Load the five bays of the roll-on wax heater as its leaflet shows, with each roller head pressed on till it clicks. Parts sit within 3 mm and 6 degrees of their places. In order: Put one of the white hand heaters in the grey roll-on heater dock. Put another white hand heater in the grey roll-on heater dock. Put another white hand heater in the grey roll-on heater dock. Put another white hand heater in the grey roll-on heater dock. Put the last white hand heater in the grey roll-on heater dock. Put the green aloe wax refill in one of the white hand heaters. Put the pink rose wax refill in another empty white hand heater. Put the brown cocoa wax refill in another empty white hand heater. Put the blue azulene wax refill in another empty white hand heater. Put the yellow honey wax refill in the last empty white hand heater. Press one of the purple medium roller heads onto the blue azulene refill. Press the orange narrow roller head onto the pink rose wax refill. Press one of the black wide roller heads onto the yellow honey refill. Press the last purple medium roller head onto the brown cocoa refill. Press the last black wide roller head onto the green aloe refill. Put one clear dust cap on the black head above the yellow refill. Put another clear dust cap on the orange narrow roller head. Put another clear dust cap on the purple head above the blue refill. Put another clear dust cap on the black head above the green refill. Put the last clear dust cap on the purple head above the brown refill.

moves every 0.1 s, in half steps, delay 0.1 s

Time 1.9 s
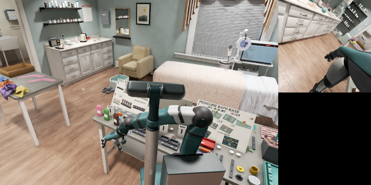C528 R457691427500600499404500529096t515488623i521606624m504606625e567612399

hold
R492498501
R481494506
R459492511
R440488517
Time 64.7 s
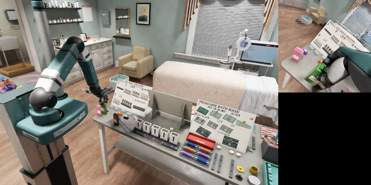C528 R421683542490599504545501589019t515528624i522562625m504562625e406549480

R499492496
hold
hold
hold
B504500500
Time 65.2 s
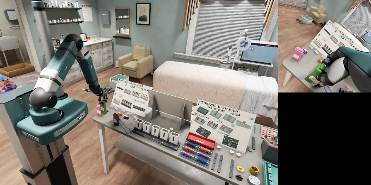C528 R421681541490599504545501589019t515528624i522562625m504562625e405548479

B512500500
B522500500
B530500500
B538500500
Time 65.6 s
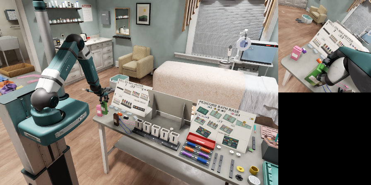C528 R426681538490599504545502589019t515528624i522562625m504562625e413548475

B546500501
B554500501
B559500501
B565500500
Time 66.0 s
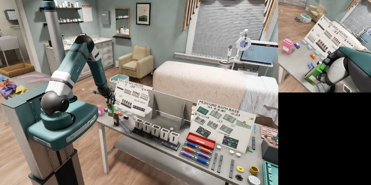C528 R444681530490599504545502589019t515528624i522562625m504562625e432548466

B569500500
B572500500
B572500501
B573500501
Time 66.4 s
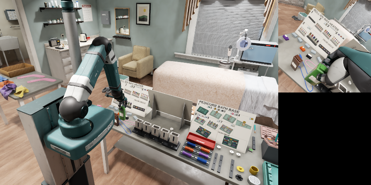C528 R470681517490599504545502589019t515528624i522562625m504562625e458548454

B574500501
B572500501
B569500500
B565500500
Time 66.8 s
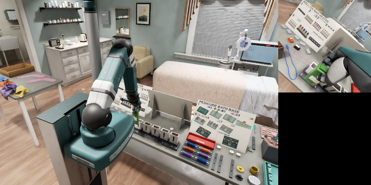C528 R497681505489599504545502589019t515528624i522562625m504562625e485548441

B560500500
B554500501
B547500501
B540500500
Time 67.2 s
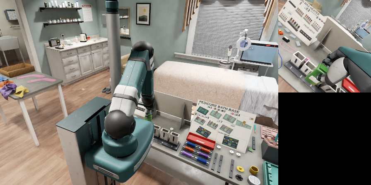C528 R519681494489599504545502589019t515528624i522562625m504562625e506548432

B531500500
B522500500
B513500500
hold
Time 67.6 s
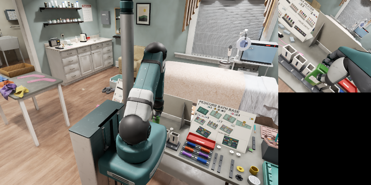C528 R530681489489599504545502589019t515528624i522562625m504562625e515548427

hold
hold
hold
hold
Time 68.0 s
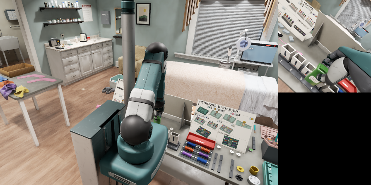C528 R530681489490599504545502589019t515528624i522562625m504562625e515548427

R513500504500502500500
R528500509500504500500
R555502514500508498500
R576504517502510498500
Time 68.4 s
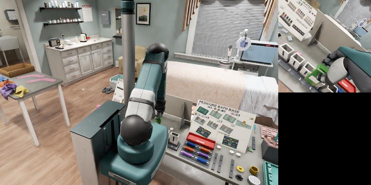C528 R533682491490599504547502588019t515528624i522562625m504562625e518549428

R574510515502510498500
R557516510500508498500
R531522505
R512528500500502500500
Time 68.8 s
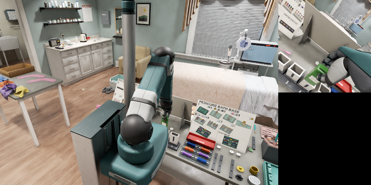C528 R547684494491600504552501585019t515528624i522562625m504562625e523554429

R504536499
R502546498
R500552500
R500554498
